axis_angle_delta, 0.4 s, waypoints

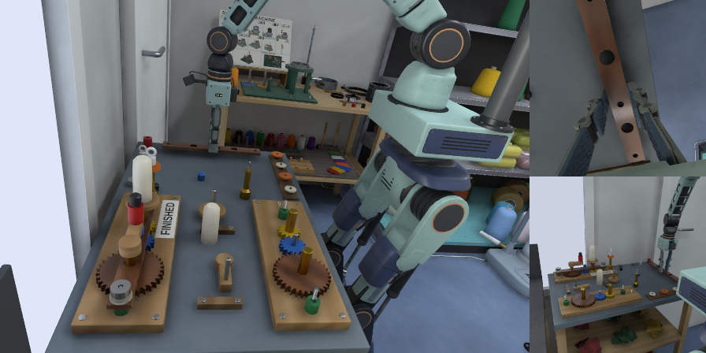R 527 -137 41, 0 0 -100, 1 -100 0, 31. Base. Camera 572 824 447, -19 -87 -46, -98 14 15

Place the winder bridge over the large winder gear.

position: -2.0 6.2 6.1; rotation: -0.01 0.02 1.00 11.8; gripper: 1.9
base: 0.0 0.0 0.0
